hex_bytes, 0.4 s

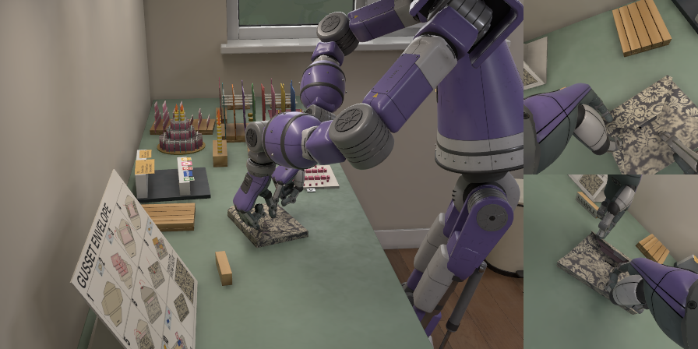R 75 699 1524, 13 99 5, -91 14 -40, 0, tips 33 78 94, 29 110 121, 5 40 64, -10 38 59. L -1 675 1398, 43 85 30, 80 -51 30, 18, tips 15 -24 124, 14 -71 126, 6 -44 74, -10 -40 66. Base. Camera 730, 0 37 93, 100 1 0

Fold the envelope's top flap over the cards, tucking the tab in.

800800800800800800FFF8008008007FB7F980E8008008008008008007FA81483383F800811D5580080080080480D805800800800800800800800800800
